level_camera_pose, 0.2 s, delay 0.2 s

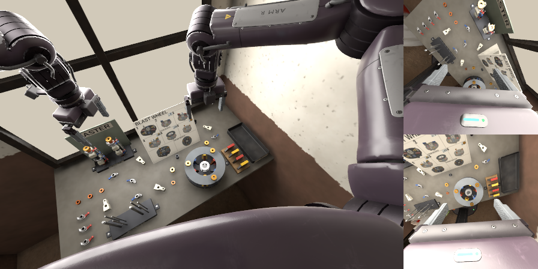R 14 446 407, 0 100 0, 95 0 32, 110. L -344 429 319, 0 100 0, 14 0 99, 110. Base. Camera 1643, 0 83 56, 100 0 0
R504611352500600500595500532110 L414607330500600500514500599110 B500500500

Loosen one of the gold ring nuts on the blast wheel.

R504611351500600500595500532110 L414607329500600500514500599110 B501499446
